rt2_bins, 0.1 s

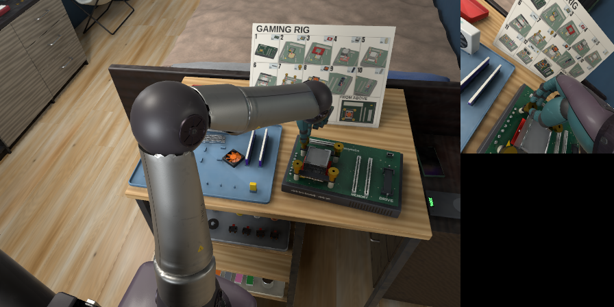R 554 -114 126, -1 -1 -100, 100 7 -1, 11, tips 15 34 124, 23 60 126, 7 60 125, -10 41 66, -21 40 59. Base. Camera -109 -193 774, 62 28 -73, 33 -94 -8

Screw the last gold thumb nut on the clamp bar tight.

0 129 128 128 128 127 170 225 128 128 128 128 128 128 128 128 128 128 128 128 128 128 128 128 128 128
